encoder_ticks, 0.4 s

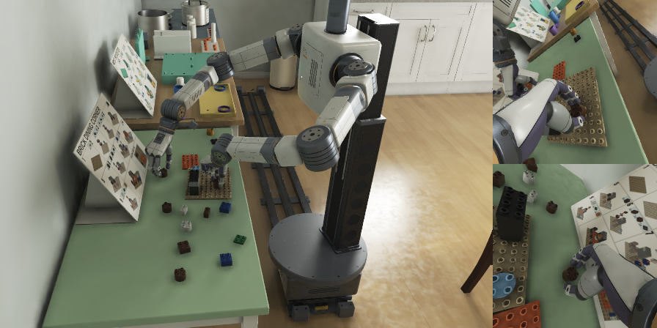R joints 68 20 -85 65 70 -42 4, 670 -29 25, -1 0 -100, 73 68 0, 41, tips 15 18 124, 23 74 126, 6 75 125, -10 40 66, -22 39 60. L joints 73 45 -98 97 100 -41 -43, 497 108 34, 0 -1 -100, -12 99 -1, 24, tips 15 -26 124, 23 -65 125, 6 -66 125, -10 -43 56, -22 -42 51. Torso joints 651. Base. Camera 807 1355 918, -27 -80 -53, -95 30 3
2822,2273,1075,2782,2850,1574,2090,41,15,18,124,23,74,126,6,75,125,-10,40,66,-22,39,60,2874,2563,934,3157,3186,1587,1563,24,15,-26,124,23,-65,125,6,-66,125,-10,-43,56,-22,-42,51,651,0,0,2048

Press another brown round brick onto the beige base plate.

2818,2270,1075,2775,2849,1578,2086,28,15,25,124,23,66,126,6,68,125,-10,40,66,-21,39,60,2859,2556,934,3141,3186,1593,1549,10,16,-45,118,23,-56,122,6,-57,122,-10,-43,56,-22,-42,51,651,0,0,2048
